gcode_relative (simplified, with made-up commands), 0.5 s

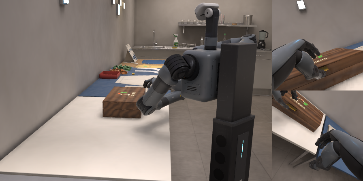R 516 -364 1021, 1 1 -100, 81 58 1, 55, tips 17 11 124, 27 83 125, 6 83 125, -13 40 67. L 534 -61 988, 73 2 -68, -58 -51 -64, 51, tips 17 -13 124, 27 -80 125, 6 -81 125, -13 -40 67. Base. Camera -875 1375 1415, 72 -67 -21, -68 -73 1

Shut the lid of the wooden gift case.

T1 G91 G1 X0.0 Y0.0 Z0.0 A0.0 B0.0 C0.0 S70.4
T1 M100 (thumb) -0.1 -6.1 0.1
T1 M100 (index) 1.0 5.8 0.1
T1 M100 (middle) 0.0 5.9 0.0
T2 G91 G1 X-18.7 Y-1.2 Z50.0 A6.1 B3.5 C-13.2 S70.3
T2 M100 (thumb) -0.1 7.5 0.1
T2 M100 (index) 0.6 -6.9 0.1
T2 M100 (middle) 0.0 -6.8 0.1
